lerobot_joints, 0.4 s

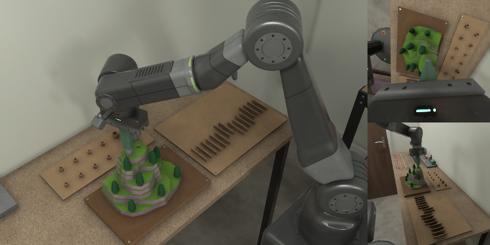R joints -37 36 75 0 69 -72, 521 270 170, 0 0 -100, 95 33 0, 0. Torso joints 466. Base. Camera -143 697 972, 53 -50 -68, -69 -72 -1
{"j1.pos": -37.3, "j2.pos": 35.6, "j3.pos": 75.0, "j4.pos": -0.1, "j5.pos": 69.1, "j6.pos": -71.7, "grip.pos": 0, "t1.pos": 466.4, "forward.pos": 0.0, "left.pos": 0.0, "turn_left.pos": 0.0}

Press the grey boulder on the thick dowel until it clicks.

{"j1.pos": -34.7, "j2.pos": 35.7, "j3.pos": 73.2, "j4.pos": 1.4, "j5.pos": 70.6, "j6.pos": -74.8, "grip.pos": 31, "t1.pos": 466.4, "forward.pos": 0.0, "left.pos": 0.0, "turn_left.pos": 0.0}
